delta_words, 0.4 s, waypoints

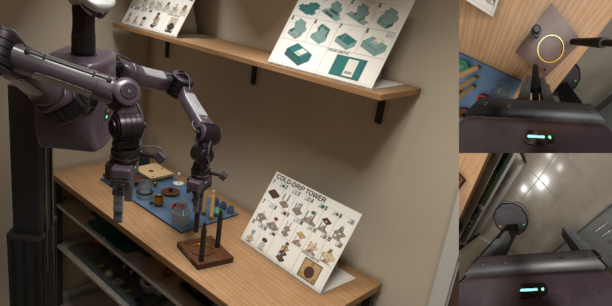R -206 581 1183, 0 100 0, -2 0 -100, 110. L -34 837 1748, 0 100 0, -40 0 -92, 16. Base. Camera 997, 3 33 94, 100 -10 0

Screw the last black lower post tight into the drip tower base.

R right 0 tipaway 0 L left 32 down 23 near 27 cw 4 close 16 B500500500
